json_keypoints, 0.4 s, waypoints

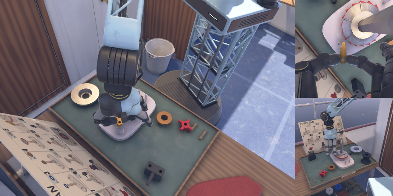R 694 367 103, -2 -11 -99, -98 20 -1, 12, tips 0 -21 158, 30 94 176, 0 15 161, -30 96 176. Camera 820 709 699, -34 -51 -79, -88 47 7
{"arm": {"points": [696.2, 380.4, 221.8, 709.9, 364.0, 102.7, 678.5, 370.5, 102.5], "thumb": [0.0, -20.6, 158.4], "index": [30.3, 94.4, 175.9], "middle": [0.0, 14.8, 160.5], "ring": [-30.3, 96.2, 176.1]}}

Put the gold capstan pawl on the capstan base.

{"arm": {"points": [696.7, 378.9, 213.0, 704.6, 363.8, 93.8, 685.0, 367.8, 93.7], "thumb": [0.0, -13.5, 155.0], "index": [30.3, 94.4, 175.8], "middle": [0.0, 5.3, 156.3], "ring": [-30.3, 95.8, 176.3]}}
